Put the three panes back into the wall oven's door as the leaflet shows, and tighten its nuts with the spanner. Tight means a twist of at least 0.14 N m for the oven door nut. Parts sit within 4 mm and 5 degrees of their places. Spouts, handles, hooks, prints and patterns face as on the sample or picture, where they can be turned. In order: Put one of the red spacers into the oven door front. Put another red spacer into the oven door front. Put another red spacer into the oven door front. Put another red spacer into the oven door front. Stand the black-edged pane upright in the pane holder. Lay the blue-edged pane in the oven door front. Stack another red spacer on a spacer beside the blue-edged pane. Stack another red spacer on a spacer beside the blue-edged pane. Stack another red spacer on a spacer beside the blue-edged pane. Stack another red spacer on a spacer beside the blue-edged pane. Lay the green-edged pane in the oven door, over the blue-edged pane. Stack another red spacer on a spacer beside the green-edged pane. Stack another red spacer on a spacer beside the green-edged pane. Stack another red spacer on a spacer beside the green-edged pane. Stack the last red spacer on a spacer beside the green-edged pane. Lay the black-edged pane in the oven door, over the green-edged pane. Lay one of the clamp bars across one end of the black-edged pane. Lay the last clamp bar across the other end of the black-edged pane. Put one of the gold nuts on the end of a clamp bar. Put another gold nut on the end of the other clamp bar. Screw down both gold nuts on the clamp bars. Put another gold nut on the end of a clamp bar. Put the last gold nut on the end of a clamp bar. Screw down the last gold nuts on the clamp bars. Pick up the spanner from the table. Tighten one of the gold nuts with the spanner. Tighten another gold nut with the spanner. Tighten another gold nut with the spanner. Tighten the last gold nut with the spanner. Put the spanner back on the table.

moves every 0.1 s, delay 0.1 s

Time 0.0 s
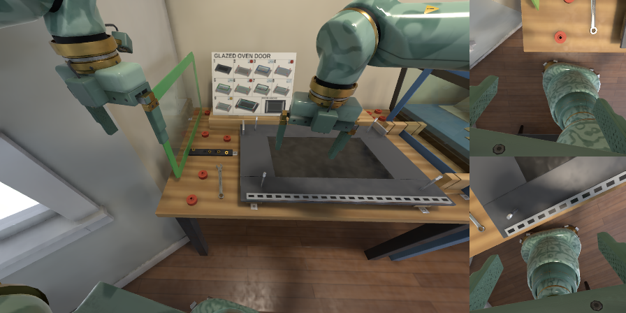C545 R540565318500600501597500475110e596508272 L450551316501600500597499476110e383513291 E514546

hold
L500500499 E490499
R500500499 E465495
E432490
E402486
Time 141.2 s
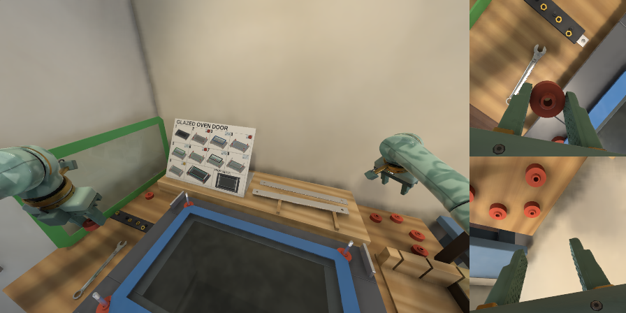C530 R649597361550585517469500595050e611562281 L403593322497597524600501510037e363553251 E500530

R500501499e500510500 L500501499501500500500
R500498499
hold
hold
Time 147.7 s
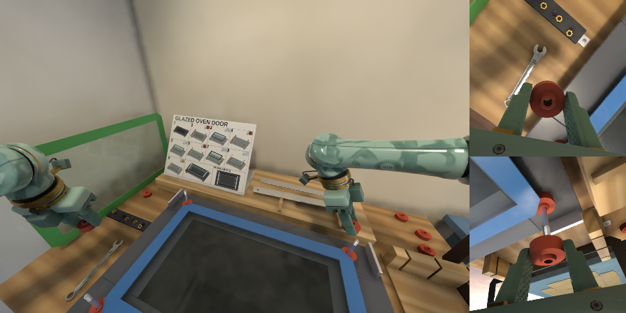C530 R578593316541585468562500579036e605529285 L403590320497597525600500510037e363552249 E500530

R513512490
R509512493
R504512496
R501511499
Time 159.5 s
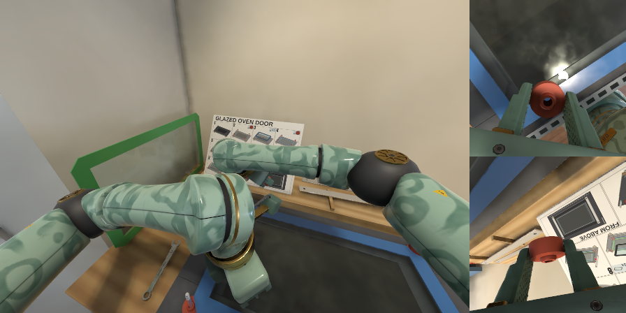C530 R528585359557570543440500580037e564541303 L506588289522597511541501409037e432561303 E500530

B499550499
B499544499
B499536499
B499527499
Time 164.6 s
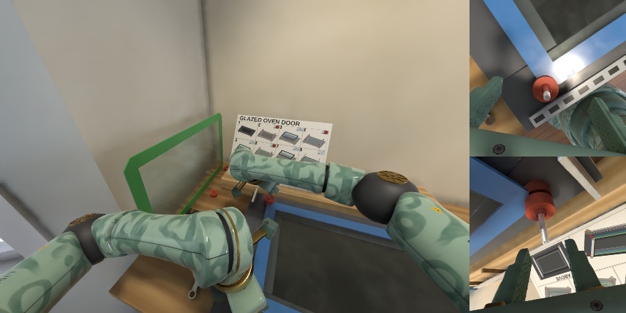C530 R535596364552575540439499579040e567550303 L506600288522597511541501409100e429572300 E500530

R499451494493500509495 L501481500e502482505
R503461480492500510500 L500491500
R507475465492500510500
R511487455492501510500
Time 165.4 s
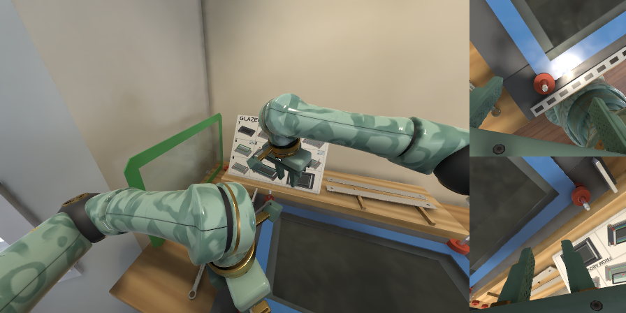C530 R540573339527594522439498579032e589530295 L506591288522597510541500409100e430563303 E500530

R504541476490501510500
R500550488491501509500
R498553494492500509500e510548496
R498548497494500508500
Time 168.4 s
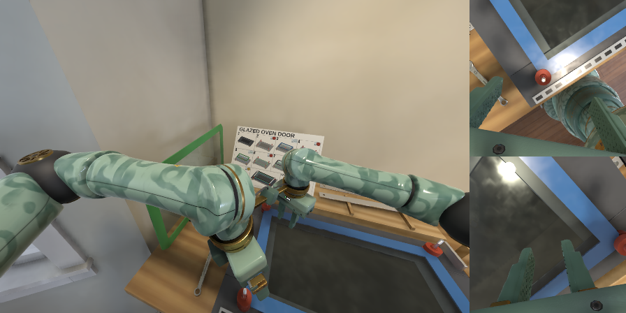C530 R541608334500600501439499579032e600555292 L506589295522597511541501409100e424541305 E500530

R500480500e497480496 L499480499e498473494
R500480500e497480496 L499480500e498474493
R500480499e497478496 L500480500e499472493
R500479499e497478496 L500479499e500471494
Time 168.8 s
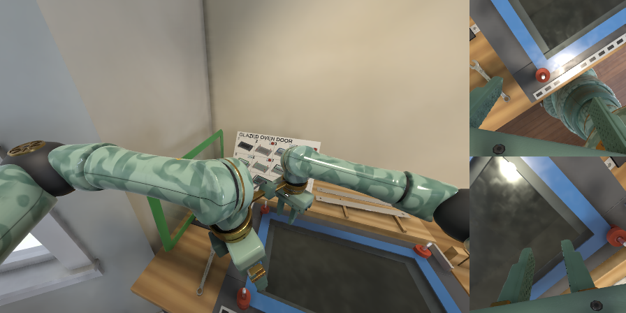C530 R541608338500600501439499579032e599555294 L506589299522597511541501409100e423537305 E500530

R500478500e497478497 L500479499e499471494
R500481500e497480497 L500481500e500474494
R500481500e497480497 L500480500e500473494
R500480500e497479497 L500480500e500472494
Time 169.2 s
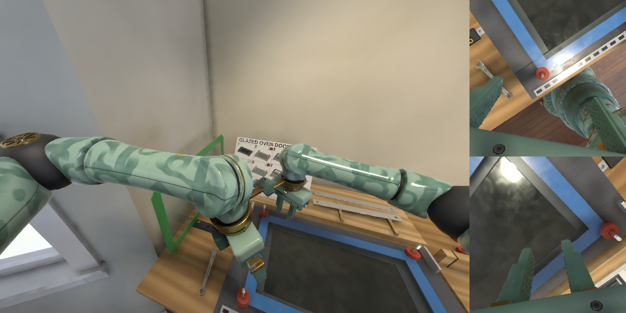C530 R541608341500600501439499579032e598555295 L506589302523597511541501409100e422534306 E500530

R500483499e497480497 L500482500e500473495
R500487499e497484497 L499487500e500477496
R500492500e499490498 L500492500e501483497
Le501489498
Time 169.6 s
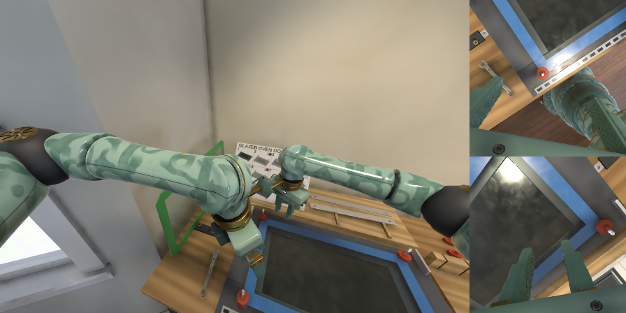C530 R541610343500600501439499579032e597556297 L506591305523597511541501409100e422532306 E500530

R500500500499500500500
hold
hold
hold
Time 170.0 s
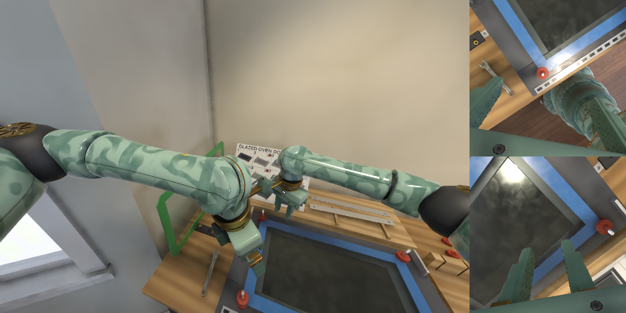C530 R541611344500600500439499579032e596556297 L506591305523597511541501409100e422530306 E500530

B501500502
B504501506
B508503510
B511504515
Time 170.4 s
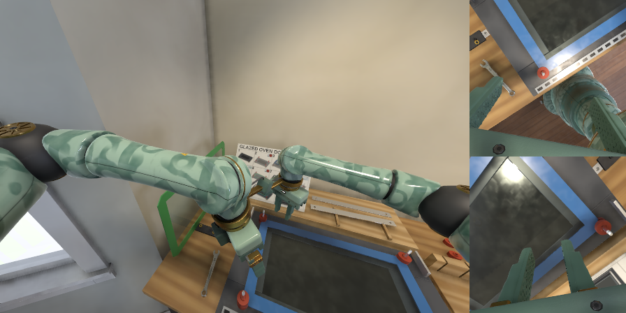C530 R541611344500600501439499579032e596556297 L506591305523597511541501409100e422530306 E500530

B514504520
B517505524
B520506527
B522507530
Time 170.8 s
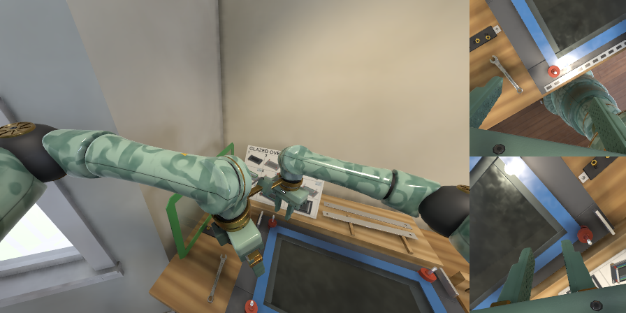C530 R541611344500600501439499579032e596556297 L506591305523597511541501409100e422530306 E500530

B524508532
B525508534
B525508534
B525508535
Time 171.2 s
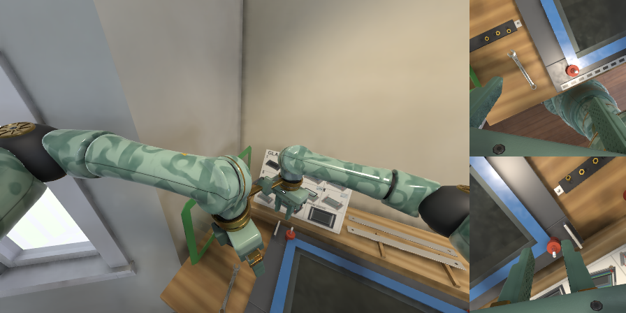C530 R541611344500600501439499579032e596555297 L506591305523597511541501409100e423530306 E500530

R500499499 B524508534
B523508531
B521507529
B519506527
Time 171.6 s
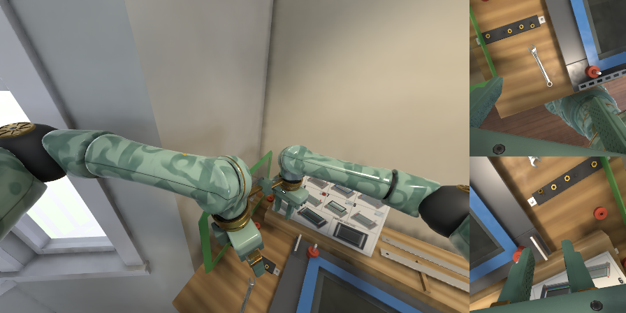C530 R541611344500600501439499579032e596555297 L506591305523597511541501409100e422530306 E500530

B517505524
B514504519
B511503514
L500499498 B508503510
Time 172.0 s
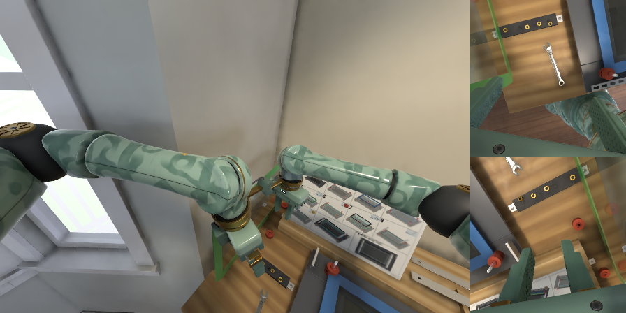C530 R541611344500600500439499579032e597555296 L506591305523597511541501409100e423530305 E500530

B504502506
hold
hold
hold
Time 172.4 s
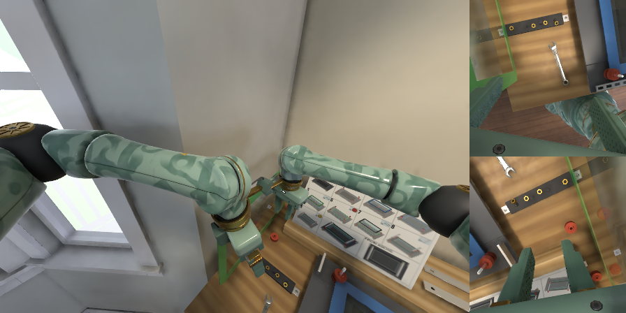C530 R541611344500600501439499579032e597555296 L506591305523597511541501409100e423530305 E500530

hold
hold
hold
hold
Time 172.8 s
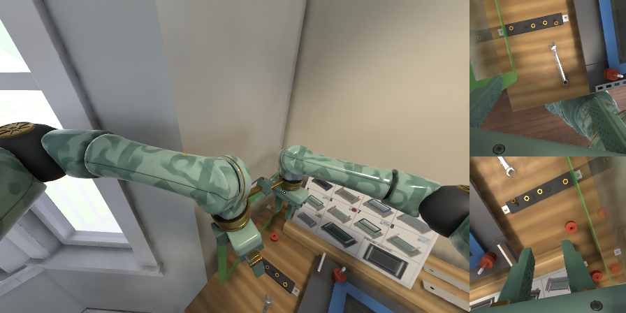C530 R541611344500600501439499579032e596555297 L506591305523597511541501409100e422530306 E500530

R500497499500503500500
R500495500500506500500
R500492500500510500500
R500490499500514500500
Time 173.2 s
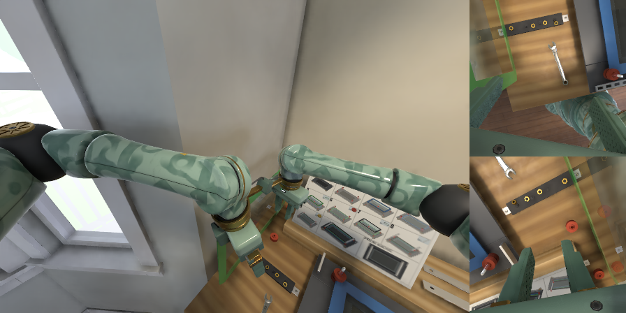C530 R541610344500600501443499582032e596555297 L506591305523597511541501409100e422530306 E500530

R500488499500517500500
R500487500500518500500
R500487500500518499500
R500487500500518499500
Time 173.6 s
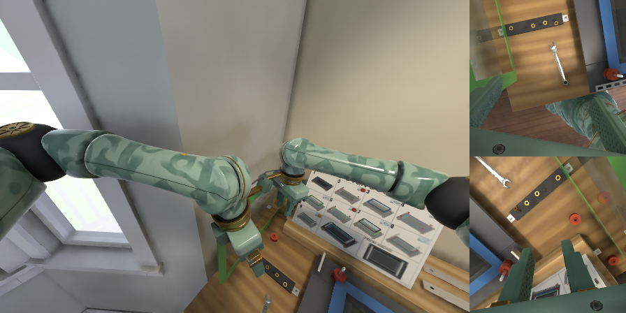C530 R541605344500600501465499594032e597550297 L506591305523597511541501409100e422530306 E500530

R500487499500518500500
R500487499500518500500
R500487500500518500500
R499487500500517500500
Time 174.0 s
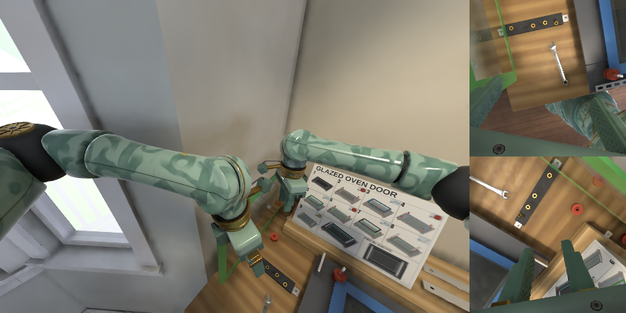C530 R541599343500600501492499600032e597545297 L506591305523597511541501409100e422530306 E500530

R500487499500517500500
R500487499500518500500
R500487500500518500500
R500487500499518500500
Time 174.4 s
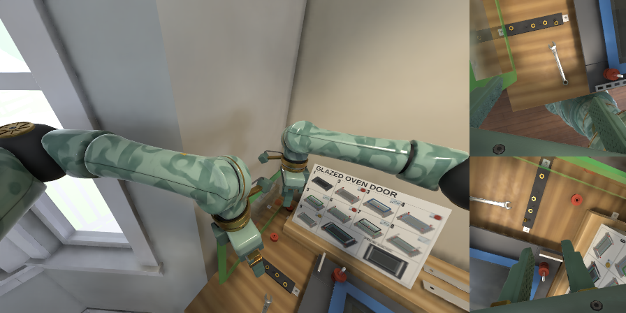C530 R541594343500600501520499598032e597539297 L506591305523597511541501409100e422530306 E500530

R500487499499518500500
R500487499500518499500
R500487499500517499500
R500487500500517500500
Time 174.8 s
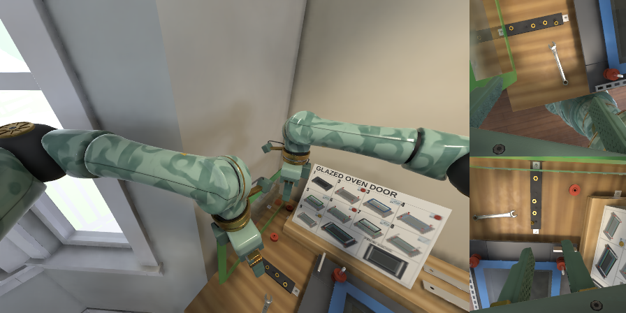C530 R541588343501600500547500588032e596533297 L506591305523597511541501409100e422530306 E500530

R499488500500518500500
R499489501500518500500
R499490503500518500500
R498492505500518500500
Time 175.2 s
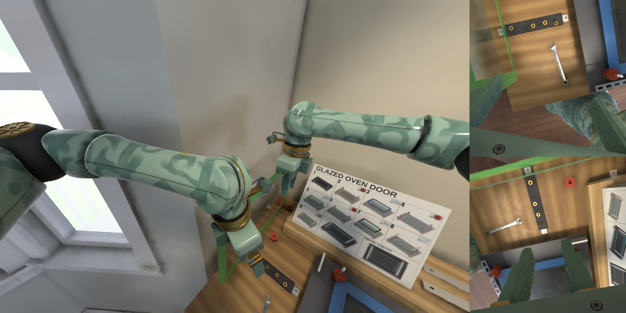C530 R541583344501600500569500573032e595528296 L506591305523597511541501409100e422530306 E500530

R498496507500518500500
R497498509500518500500
R497499511500518500500
R496499512500517500500
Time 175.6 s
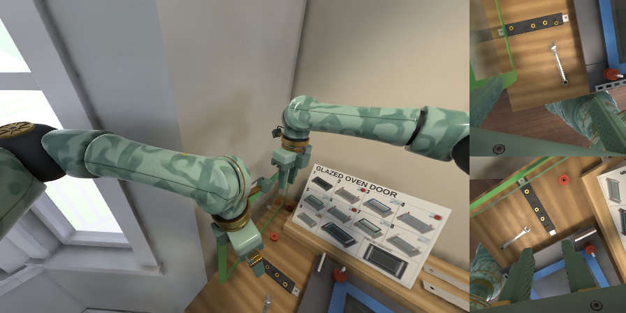C530 R540581347500600499586500550032e591525297 L506591305523597511541501409100e422530306 E500530

R496499512500518500500
R496499511500518500500
R497500511500518500500
R497500511500517500500
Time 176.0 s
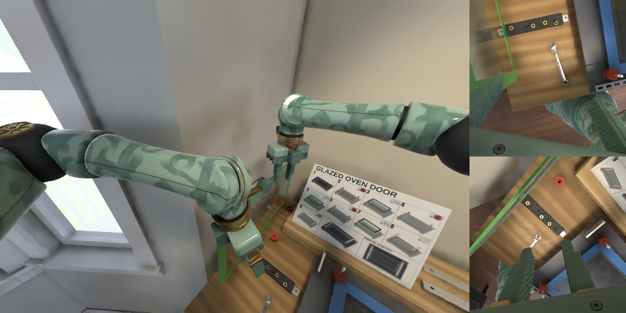C530 R538581352500600498597501524032e586524299 L506591305523597511541501409100e422530306 E500530

R496499511500518500500
R496499512500518500500
R496499512501518500500
R496500511500518500500
